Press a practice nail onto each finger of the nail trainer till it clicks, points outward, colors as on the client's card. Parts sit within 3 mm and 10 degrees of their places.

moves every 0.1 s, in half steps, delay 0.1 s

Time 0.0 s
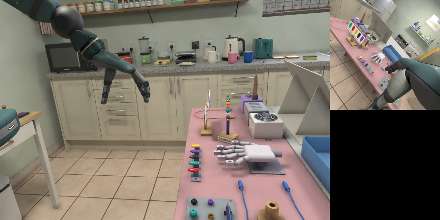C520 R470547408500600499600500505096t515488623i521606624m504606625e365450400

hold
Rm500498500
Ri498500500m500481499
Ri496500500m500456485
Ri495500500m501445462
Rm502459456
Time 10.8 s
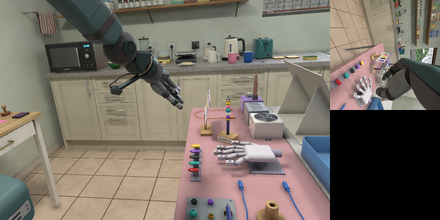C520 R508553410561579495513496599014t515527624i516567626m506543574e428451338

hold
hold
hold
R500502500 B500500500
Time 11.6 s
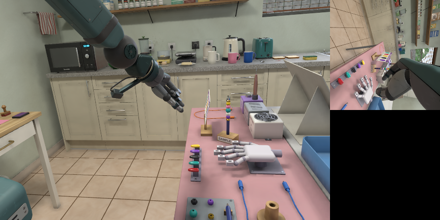C520 R509556410561579495513497599014t515527624i516567626m506543574e431453339

R526594526
R526598531
R525598529501500502500
R523596526
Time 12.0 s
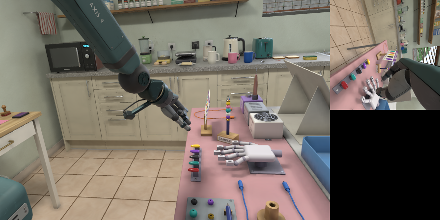C520 R514574416560580495514496599014t515527624i516567626m506543574e443461352

R518588522
R513578518501500502500
R507564512
R503552505
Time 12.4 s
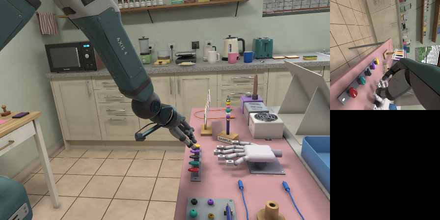C520 R518592420559581494515497599014t515527624i516567626m506543574e454473362

R501538502500500500500
R500526500
R500514500
R498508501
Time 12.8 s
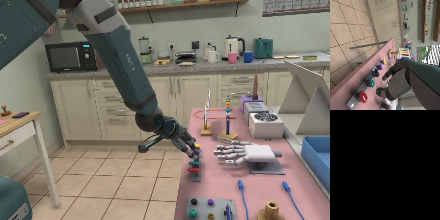C520 R519601421558581494515496599014t515527624i516567626m506543574e458479366

hold
hold
R500500500
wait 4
R501508497
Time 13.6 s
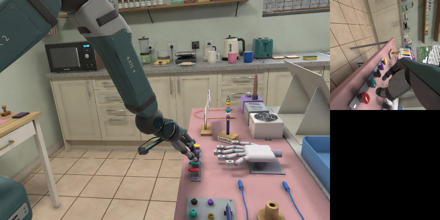C520 R518602421558581494515496599014t515527624i516567626m506543574e458480367

R500516496
R500522496
R499520498
R500514500
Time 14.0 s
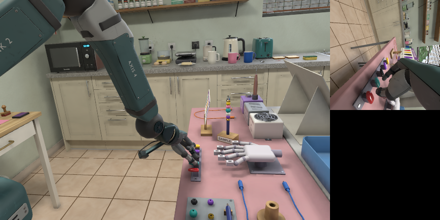C520 R518606420559581494515497599014t515527624i516567626m506543574e459482367

R500510500
R500508500
R500506500
hold
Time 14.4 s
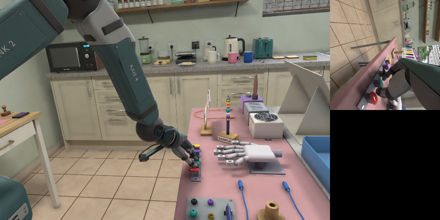C520 R518608420559581494515496599014t515527624i516567626m506543574e460484368

hold
R500500500
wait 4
Rt500506500i500494500
hold
Ri500493500
Rt500505500i500493500
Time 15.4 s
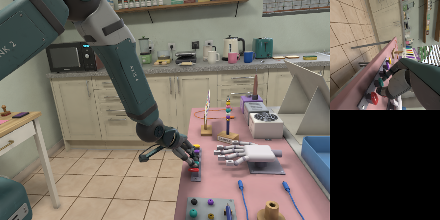C520 R518608420559581494515496599008t515531624i516563626m506543575e460484368

Rt500504500i501493500
Rt500502499i501496498
Rt500507497i501491496m500500498
R500502500t501512496i502487495m500500497
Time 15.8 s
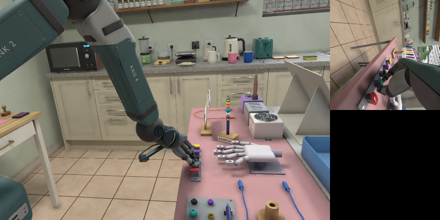C520 R518608420559581494515496599004t515532625i516559627m506543575e460484368

Rt501513496m500500497
Ri502487496m500500497
Rm500500497
Rm500500497
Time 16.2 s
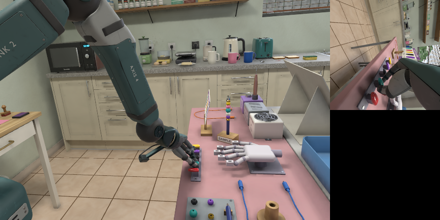C520 R518608420559581494515496599003t515533624i516558626m506544571e460484369

Rm500500497
hold
R500498500t502510497i502489496m500500497
R500494500i502490496m500500497
R500490500m500500497
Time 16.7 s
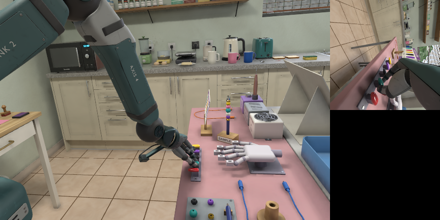C520 R518608420559581494515496599003t515533624i516558626m506544567e460484368

R500488500t500509497i501491497m500500497
R500488500m500501498
R500482500m500501498
R500472500
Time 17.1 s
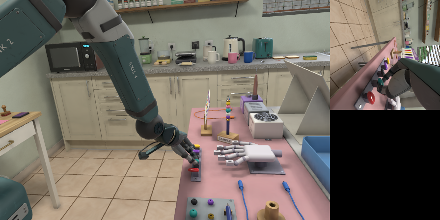C520 R518605420559581494515496599004t515533624i516559625m506545563e459482368

R500464500
R499462498
R500466500
R500474500
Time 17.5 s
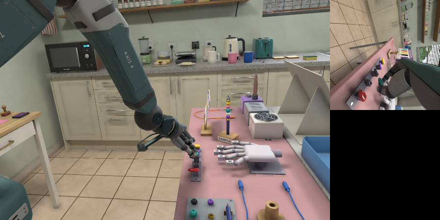C520 R518598420559581494515496599004t515533624i516559625m506545563e457478365

R500484500
R502492499t501509498
hold
hold
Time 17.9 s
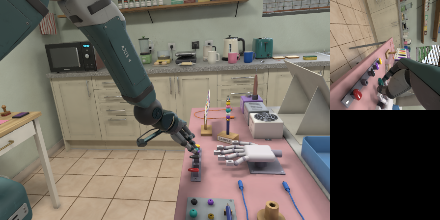C520 R518595420559581494515496599004t515533624i516559625m506545563e455475363

hold
B497500500
B489500500
B481500500
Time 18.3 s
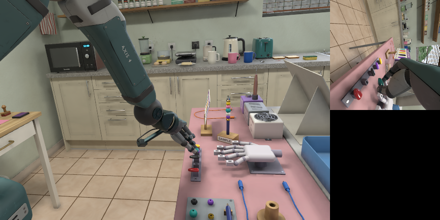C520 R518596420559581494515497599004t515533624i516559625m506545563e455475363

B483500500
hold
hold
hold
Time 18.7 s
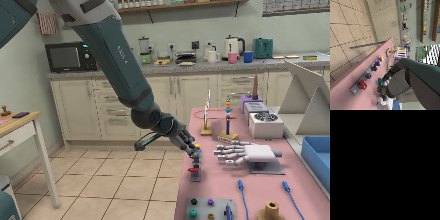C520 R518595414559581494515496599004t515533624i516559625m506545563e454475357

hold
hold
hold
R513500510
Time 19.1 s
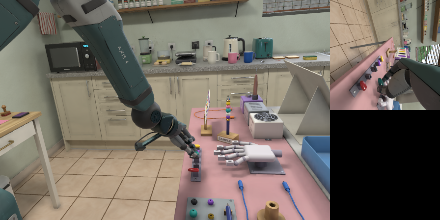C520 R518595414559581494515496599004t515533624i516559625m506545563e454475358

R531500523
R556500541500502500500
R573500554498502501500
R584498561
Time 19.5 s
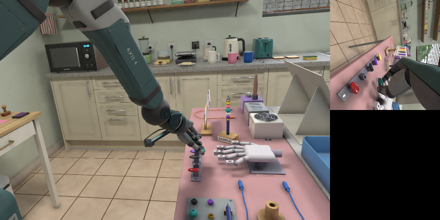C520 R526595420558581493516497599004t515533624i516559625m506545563e457478359

R586498564500502500500
R584500564500502500500
R580500561
R570500553
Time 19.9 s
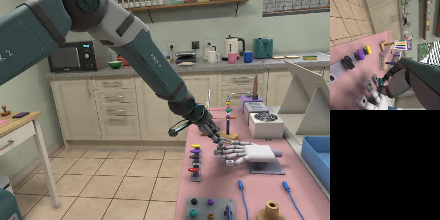C520 R543596433558581491517498599004t515533624i516559625m506545563e463489364

R562500547500500500500
R549502538
R537506529
R520512518502500499500
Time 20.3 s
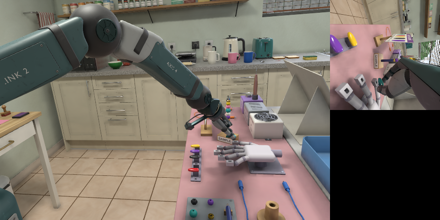C520 R555596442557581491518499598004t515533624i516559625m506545563e468502367

R508514509
R501512502t502510497i501492497
R500508500
hold
